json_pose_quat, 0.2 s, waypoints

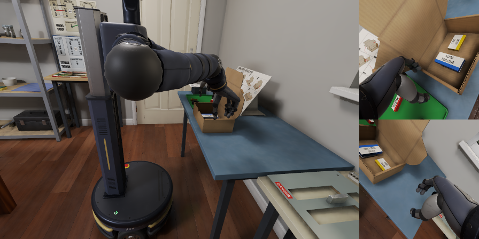R 411 -270 915, 0 0 -100, 94 34 0, 46, tips 15 16 124, 23 78 125, 7 78 125, -10 40 66, -21 39 60. L 481 158 857, 0 0 -100, -85 52 0, 69, tips 15 -5 124, 24 -88 126, 6 -89 125, -10 -40 66, -21 -39 59. Base. Camera 148 -846 1182, 14 89 -44, 99 -13 6
{"right": {"position": [0.411, -0.270, 0.915], "rotation": [0.003, -0.574, -0.819, -0.001], "gripper": 0.046, "thumb": [0.015, 0.016, 0.124], "index": [0.023, 0.078, 0.125], "middle": [0.007, 0.078, 0.125], "ring": [-0.010, 0.040, 0.066], "little": [-0.021, 0.039, 0.060]}, "left": {"position": [0.481, 0.158, 0.857], "rotation": [0.001, 0.489, -0.872, 0.002], "gripper": 0.069, "thumb": [0.015, -0.005, 0.124], "index": [0.024, -0.088, 0.126], "middle": [0.006, -0.089, 0.125], "ring": [-0.010, -0.040, 0.066], "little": [-0.021, -0.039, 0.059]}, "base": [0.000, 0.000, 0.000]}

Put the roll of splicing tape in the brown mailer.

{"left": {"position": [0.479, 0.176, 0.857], "rotation": [-0.003, 0.556, -0.831, 0.000], "thumb": [0.014, -0.004, 0.124], "index": [0.024, -0.088, 0.125]}}
